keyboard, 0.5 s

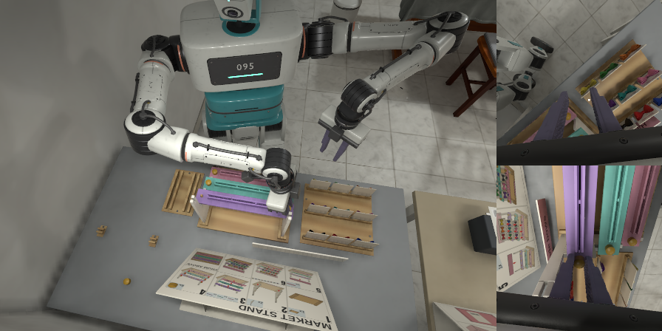R 103 760 252, 20 98 -7, 32 0 95, 19. L 250 723 427, 0 100 0, 72 0 -69, 40. Base. Camera 1730, -2 88 47, 100 2 0

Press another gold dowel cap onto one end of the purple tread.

R> a1 f12 w1 x19
